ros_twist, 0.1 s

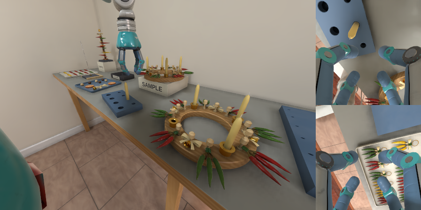R 358 -321 244, -1 0 -100, 47 -88 -1, 40, tips 0 -27 123, 26 0 123, 0 27 123, -27 0 123. L 420 405 153, 0 0 -100, 96 27 0, 40, tips 0 27 123, 26 0 123, 0 -26 123, -26 0 123. Base. Head 38 29. Camera 148 57 233, 69 55 -48, 62 -78 0

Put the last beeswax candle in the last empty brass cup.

right_twist: {linear: {x: 0.000, y: 0.000, z: 0.000}, angular: {x: 0.00, y: 0.00, z: 0.00}}
right_gripper: {position: 0.040}
right_thumb: {thumb_x: 0.000, thumb_y: 0.000, thumb_z: 0.000}
right_index: {index_x: 0.000, index_y: 0.000, index_z: 0.000}
right_middle: {middle_x: 0.000, middle_y: 0.000, middle_z: 0.000}
right_ring: {ring_x: 0.000, ring_y: 0.000, ring_z: 0.000}
left_twist: {linear: {x: -0.039, y: 0.089, z: -0.060}, angular: {x: -0.01, y: -0.01, z: -0.48}}
left_gripper: {position: 0.040}
left_thumb: {thumb_x: 0.000, thumb_y: 0.000, thumb_z: 0.000}
left_index: {index_x: 0.000, index_y: 0.000, index_z: 0.000}
left_middle: {middle_x: 0.000, middle_y: 0.000, middle_z: 0.000}
left_ring: {ring_x: 0.000, ring_y: 0.000, ring_z: 0.000}
cmd_vel: {linear: {x: 0.000, y: 0.000}, angular: {z: 0.00}}
head: {pan: 0.00, tilt: 0.00}
